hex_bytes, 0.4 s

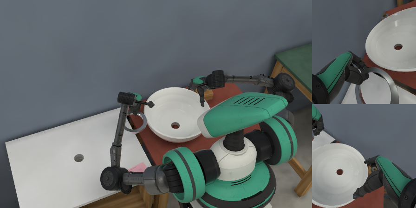R 253 1193 1141, 0 100 0, -42 0 91, 96, tips 15 -12 123, 21 106 124, 4 106 125, -13 107 122, -28 104 102. L -27 1277 1104, 0 100 1, -23 1 -97, 9, tips 15 -33 125, 21 -57 125, 4 -56 125, -13 -51 121, -28 -54 109. Base. Camera 1470, 4 74 67, 100 -5 0

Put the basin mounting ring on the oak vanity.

80080080080080080000080080080080080080080080080080080080080080080062495294E8068008D3FFF7FC82C8138077E980A8008008008008008008008008008007FB801
